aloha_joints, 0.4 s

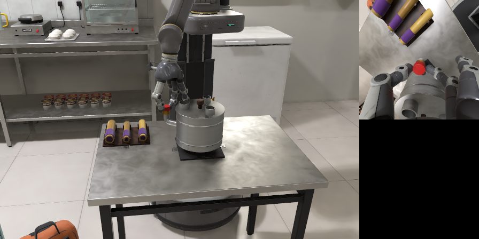R joints 14 48 -26 126 76 19 120, 399 -280 156, 7 -10 -99, -57 81 -13, 31, tips 0 -28 176, 30 97 176, 0 26 177, -30 98 176. Torso joints 891. Camera 1548 -587 663, -86 27 -43, 30 95 0
[0.243, 0.832, -0.455, 2.196, 1.328, 0.326, 2.088, 0.20, 0.000, -0.028, 0.176, 0.030, 0.097, 0.176, 0.000, 0.026, 0.177, -0.030, 0.098, 0.176, 0.891]

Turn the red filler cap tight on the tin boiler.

[0.437, 0.780, -0.301, 2.197, 1.250, 0.294, 1.442, 0.21, 0.000, -0.028, 0.175, 0.030, 0.096, 0.176, 0.000, 0.026, 0.177, -0.030, 0.097, 0.176, 0.891]
